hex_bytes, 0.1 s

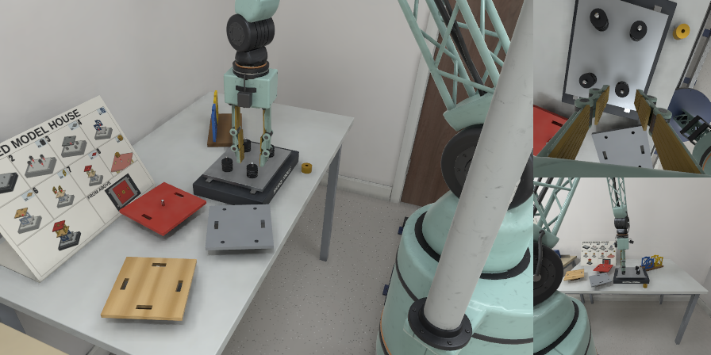R -37 594 1006, -1 100 1, 96 1 -28, 54. Base. Camera 722, 0 55 83, 100 -1 0

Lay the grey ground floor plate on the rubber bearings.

72B81C7A47FD7F97A3777800800800
